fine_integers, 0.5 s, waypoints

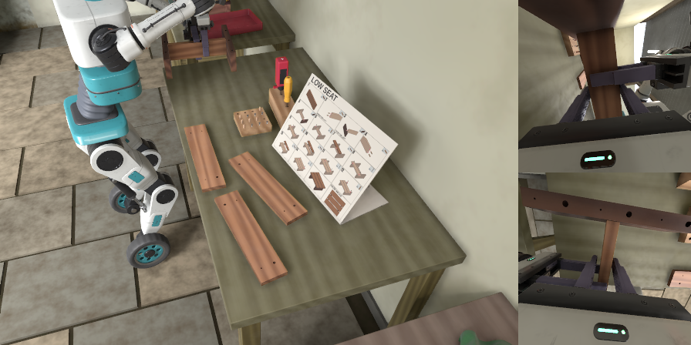R 440 42 158, 0 0 -100, -25 -97 0, 36. L 409 53 168, -24 -97 1, -1 1 100, 68. Base. Camera -66 -1475 998, 32 64 -70, 90 -44 0
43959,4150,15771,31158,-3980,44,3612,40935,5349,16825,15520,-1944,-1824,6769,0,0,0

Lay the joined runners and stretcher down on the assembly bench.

43934,4146,15837,31165,-3973,68,912,40887,5336,16993,15462,-2016,-1759,5400,0,3,-4
